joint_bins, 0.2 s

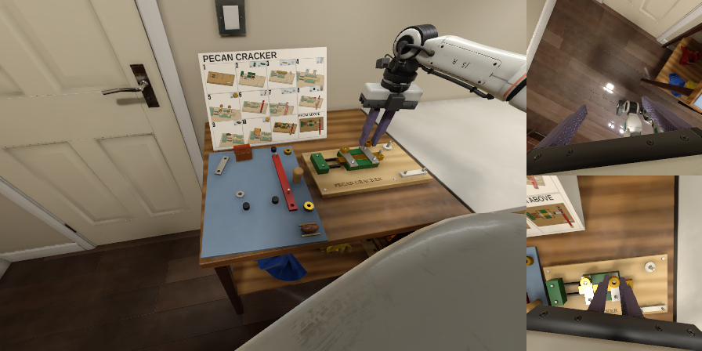R joints 106 81 -101 80 -88 95 -147, 416 -571 74, 0 0 -100, -56 -83 0, 24. L joints 146 73 -123 117 113 -102 62, 347 349 190, 0 0 -100, 33 -94 0, 128. Torso joints 318. Base. Head -29 46. Camera 140 -40 439, 61 -34 -72, -49 -87 0

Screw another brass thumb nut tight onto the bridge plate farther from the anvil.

126 129 127 129 128 125 128 20 128 128 128 128 128 128 128 255 128 128 128 128 128 128
